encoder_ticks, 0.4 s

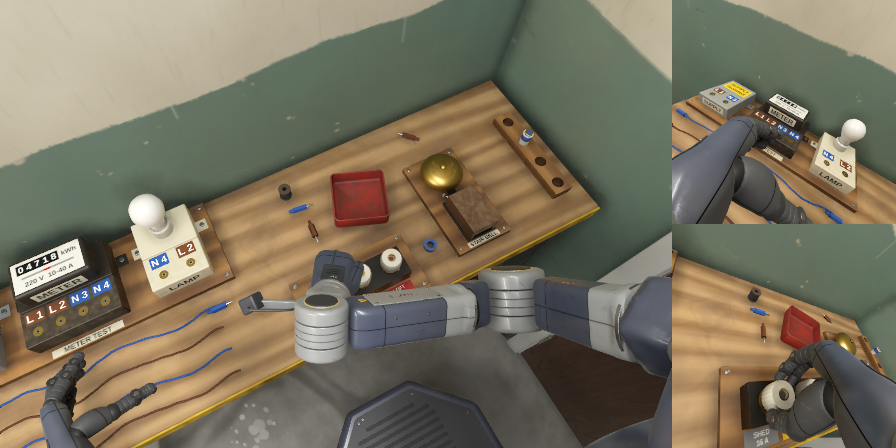R joints -22 34 -50 85 -12 -115 95, 402 60 83, 0 0 -100, 82 -57 0, 32, tips 15 23 124, 24 69 125, 6 71 125, -10 42 56, -22 42 51. L joints -59 -8 120 110 60 -78 12, 401 402 170, 56 -60 -57, -73 -69 1, 96, tips 15 12 123, 21 -106 124, 4 -106 125, -13 -107 122, -28 -104 102. Torso joints 679. Base. Camera 169 142 854, 39 -17 -90, -45 -89 -2
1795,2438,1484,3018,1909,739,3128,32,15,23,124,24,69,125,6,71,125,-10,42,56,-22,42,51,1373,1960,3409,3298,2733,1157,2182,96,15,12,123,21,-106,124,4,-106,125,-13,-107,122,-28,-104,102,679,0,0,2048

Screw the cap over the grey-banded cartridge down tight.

1957,2360,1385,3151,1911,917,2831,41,15,19,125,24,75,126,6,74,125,-11,42,57,-21,41,51,1373,1960,3409,3298,2733,1157,2182,96,15,12,123,21,-106,124,4,-106,125,-13,-107,122,-28,-104,102,679,0,0,2048
